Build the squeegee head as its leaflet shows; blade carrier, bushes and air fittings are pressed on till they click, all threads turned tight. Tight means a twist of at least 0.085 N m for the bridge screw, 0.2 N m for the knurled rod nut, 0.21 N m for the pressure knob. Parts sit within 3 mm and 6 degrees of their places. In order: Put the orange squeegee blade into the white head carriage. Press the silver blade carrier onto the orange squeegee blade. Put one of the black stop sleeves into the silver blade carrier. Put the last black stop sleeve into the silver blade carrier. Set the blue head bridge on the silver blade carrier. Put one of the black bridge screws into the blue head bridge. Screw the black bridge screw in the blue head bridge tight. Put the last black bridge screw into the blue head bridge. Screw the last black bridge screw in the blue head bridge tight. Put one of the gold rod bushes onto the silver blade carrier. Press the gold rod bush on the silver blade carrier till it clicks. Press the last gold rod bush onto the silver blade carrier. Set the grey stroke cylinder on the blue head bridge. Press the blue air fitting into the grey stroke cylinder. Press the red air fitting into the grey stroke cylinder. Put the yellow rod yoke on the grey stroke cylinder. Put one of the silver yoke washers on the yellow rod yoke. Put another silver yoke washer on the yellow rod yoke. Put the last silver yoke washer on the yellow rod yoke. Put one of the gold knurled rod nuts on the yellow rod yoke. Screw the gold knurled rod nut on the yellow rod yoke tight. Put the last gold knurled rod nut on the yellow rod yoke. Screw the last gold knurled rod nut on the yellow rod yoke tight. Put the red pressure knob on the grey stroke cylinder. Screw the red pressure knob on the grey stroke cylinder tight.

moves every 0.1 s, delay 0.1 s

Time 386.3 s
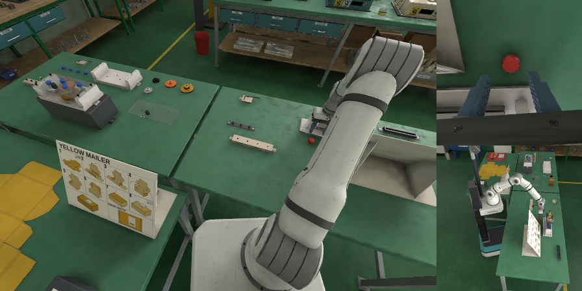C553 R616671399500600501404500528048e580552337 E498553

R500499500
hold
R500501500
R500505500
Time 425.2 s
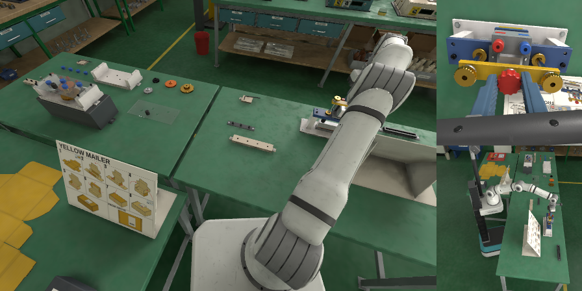C553 R644637417500600500596500474029e591567341 E498553

hold
hold
hold
R500500500500501499510
hold
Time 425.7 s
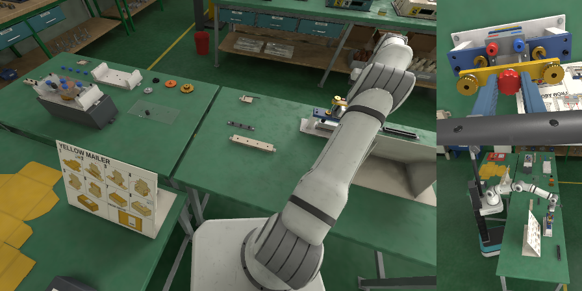C553 R644637417500600500592501460028e591567341 E498553

hold
R500499500500501500500
hold
R500498500
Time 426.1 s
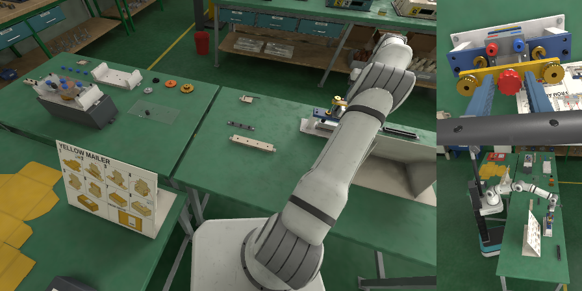C553 R644637417500600500591500460038e591566341 E498553

R500495500
R500489499
R500483499500499500500
R501478499500497500500
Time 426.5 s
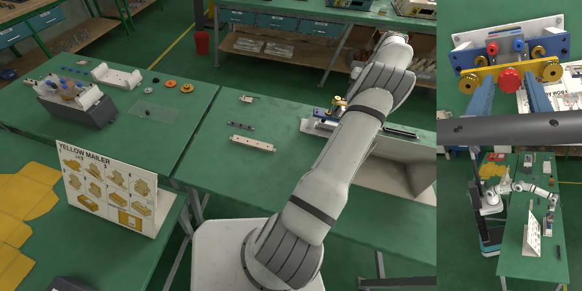C553 R644635417500600500591500459038e591566341 E498553

R505479498500492500500
R509483497500484500500
R514492495500474500500
R519501493500465500500
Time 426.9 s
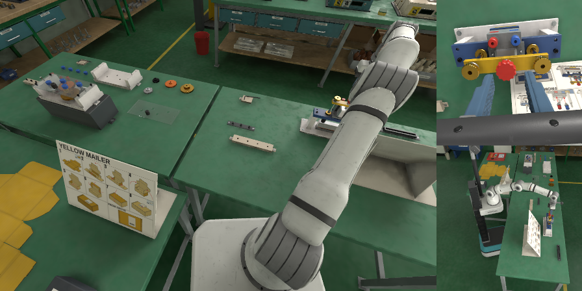C553 R646627416500600501595500470038e592566340 E498553

R521507492500460500500
R520511492500461500500
R517515494500467500500
R512520496500476500500
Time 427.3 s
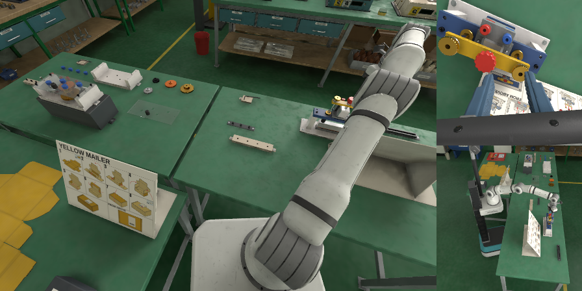C553 R653629414500600501598500521038e596571340 E498553

R507521498500486500500
R503519498500494500500
R501514499
R500508500
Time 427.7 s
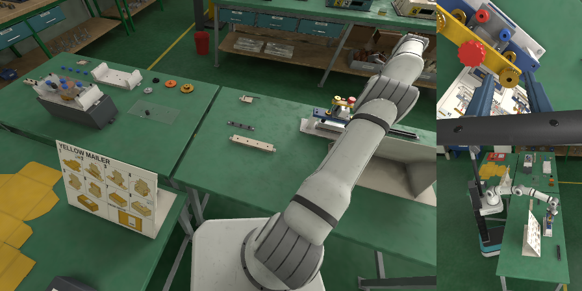C553 R657637413500600501590500543038e598574340 E498553

R500503500
hold
hold
R500500500
R500500500500500500463
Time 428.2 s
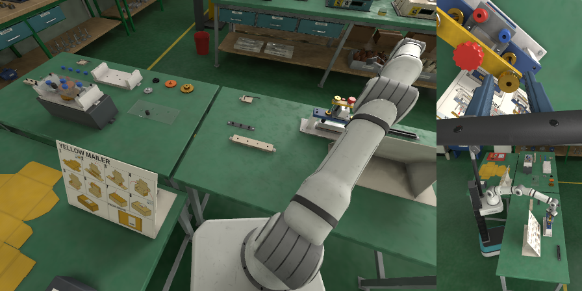C553 R657639413500600501590500543038e599574340 E498553

hold
hold
hold
hold
hold
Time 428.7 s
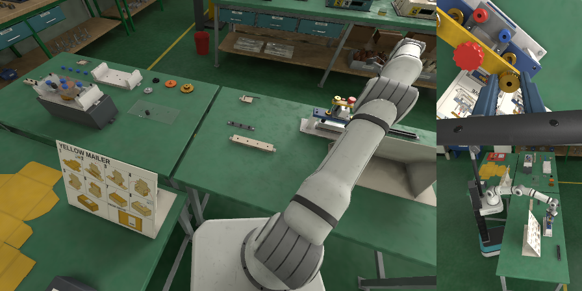C553 R657639413500600501590500543026e599575340 E498553

R500500500500502500500
R500500500500515500500
R500500500500531500500
R500500500500544500500
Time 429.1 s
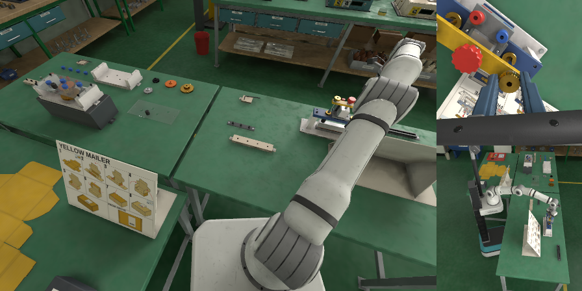C553 R657639413500600501595500532026e599575340 E498553

R500500500500549500500
R500500500500548500500
R500500500500542500500
R500500500500526500500
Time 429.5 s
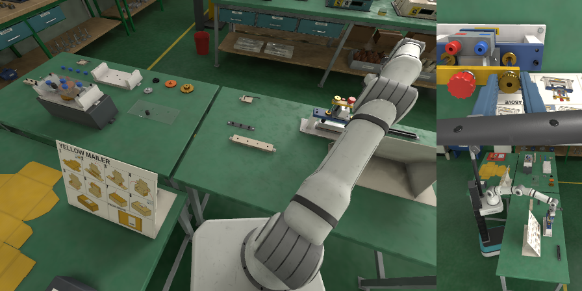C553 R657639413500600501595500469027e599575340 E498553

hold
hold
hold
R499500499500501500529
hold
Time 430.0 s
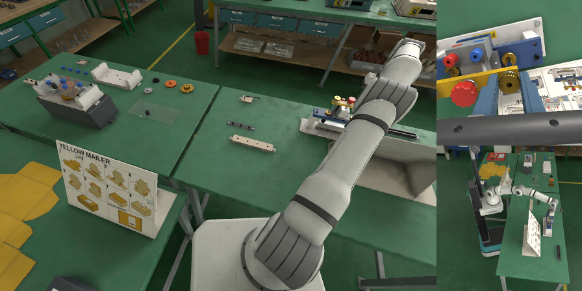C553 R657639413500600501590500456026e599575340 E498553

hold
hold
hold
hold
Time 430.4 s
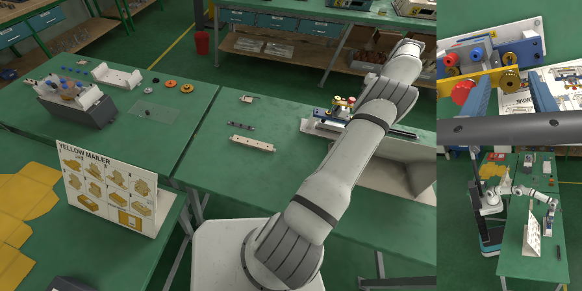C553 R657639412500600501589500455051e598574340 E498553

R500499500
R500498500
R500494500
R500489500
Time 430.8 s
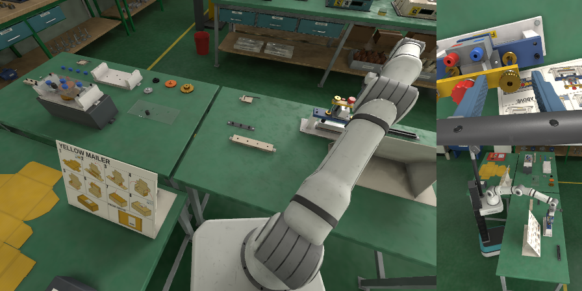C553 R657639413500600501589500455055e598574340 E498553

R500482499
R499476498
R496469495
R491464490
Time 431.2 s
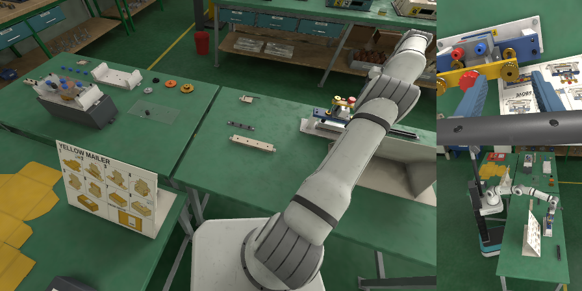C553 R657631412500600501589500455055e598573339 E498553

R488463485
R486465483
R488474486
R492484491
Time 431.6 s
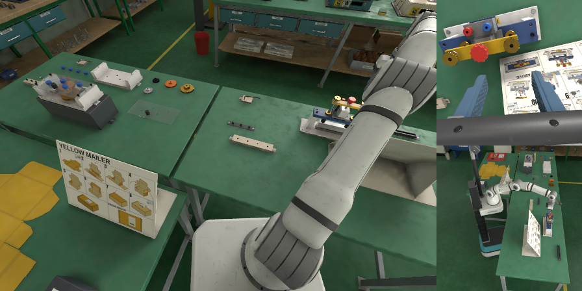C553 R652617407500600501589500455055e594560335 E498553

R496493496
R499498498
hold
hold
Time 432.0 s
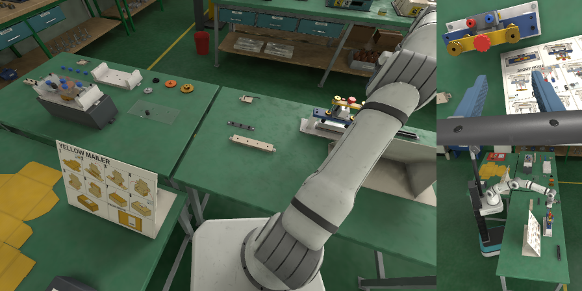C553 R650614405500600501589500455055e592555332 E498553

hold
hold
hold
hold
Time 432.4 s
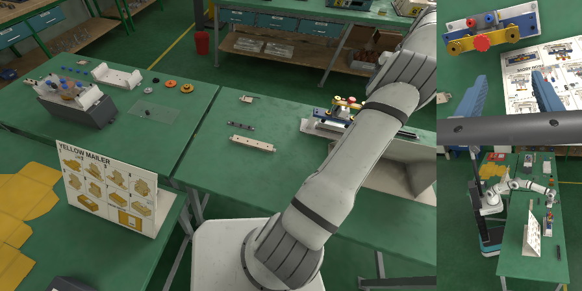C553 R650614405500600501589500455055e592555332 E498553

hold
hold
hold
hold
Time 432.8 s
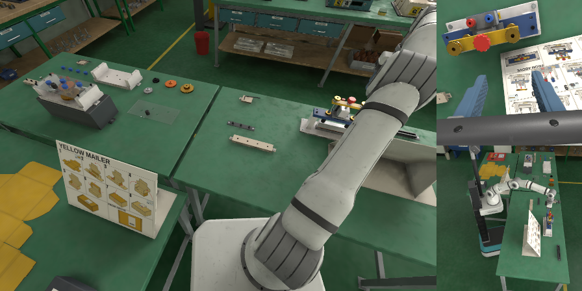C553 R650614405500600501589500455055e592555332 E498553

done
